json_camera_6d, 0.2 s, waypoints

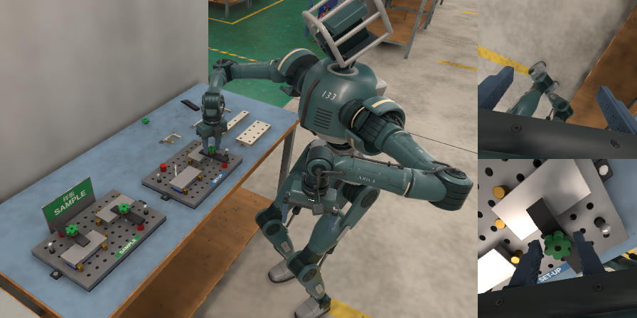R -105 -40 1480, -5 80 59, 80 -33 51, 43. L 183 174 1032, -4 80 60, -95 -21 21, 110. Base. Camera 941, 5 -80 -60
{"right": {"position": [-0.105, -0.040, 1.480], "rotation": [-0.604, -0.496, 0.624, 0.796, -0.325, 0.511], "gripper": 0.043}, "left": {"position": [0.183, 0.174, 1.032], "rotation": [-0.299, 0.562, -0.771, -0.953, -0.213, 0.214], "gripper": 0.110}, "base": [0.000, 0.000, 0.000]}

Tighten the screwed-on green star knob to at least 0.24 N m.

{"right": {"position": [-0.105, -0.040, 1.480], "rotation": [-0.903, -0.291, 0.316, 0.426, -0.517, 0.743], "gripper": 0.043}, "left": {"position": [0.183, 0.174, 1.032], "rotation": [-0.300, 0.563, -0.770, -0.953, -0.214, 0.215], "gripper": 0.110}, "base": [0.000, 0.000, 0.000]}
